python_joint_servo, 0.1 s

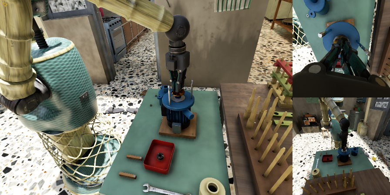R joints 149 -5 30 93 -13 -59 139, 715 80 232, 0 0 -100, 97 -25 0, 8. Torso joints 447. Camera 891 -493 597, -42 71 -57, 89 43 -13
arm.servo_j([2.606, -0.084, 0.521, 1.623, -0.223, -1.023, 2.435])
arm.gripper.move(0.008)
torso.move(0.447)

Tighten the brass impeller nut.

arm.gripper.move(0.000)
